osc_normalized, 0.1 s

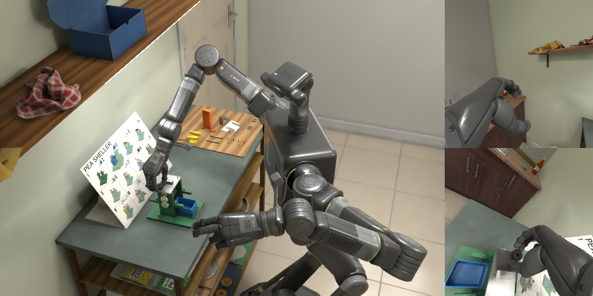R 462 -172 167, 0 -1 -100, 71 71 -1, 27, tips 15 26 124, 24 67 125, 6 68 126, -10 40 65, -21 39 59. L 334 423 507, 61 -45 -65, -80 -35 -50, 61, tips 15 -8 124, 24 -85 125, 6 -85 125, -10 -40 66, -21 -39 59. Base. Camera 406 1268 1382, -11 -80 -59, -99 16 -3

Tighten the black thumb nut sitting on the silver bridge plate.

[-0.001, -0.009, 0.001, -0.008, -0.002, 0.075, 0.44, 0.000, 0.000, 0.000, 0.000, 0.000, 0.000, 0.000, 0.000, 0.000, 0.000, 0.000, 0.000, 0.000, 0.000, 0.000, 0.000, -0.005, 0.002, 0.000, 0.000, 0.000, -0.28, 0.000, 0.000, 0.000, 0.000, 0.000, 0.000, 0.000, 0.000, 0.000, 0.000, 0.000, 0.000, 0.000, 0.000, 0.000, 0.000, 0.000, 0.000]
